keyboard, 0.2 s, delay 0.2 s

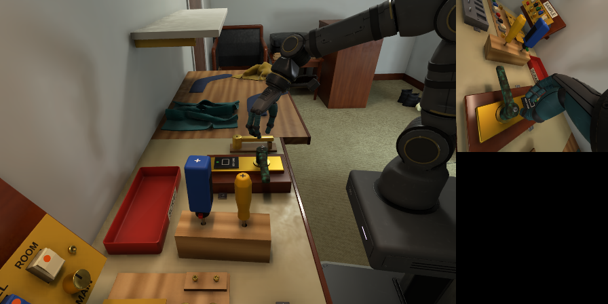R 80 332 619, -1 100 0, -84 -1 -55, 22, tips 13 22 104, 20 56 106, 5 57 106. Base. Camera 487, -2 53 84, 100 3 0

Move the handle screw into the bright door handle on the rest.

> d1
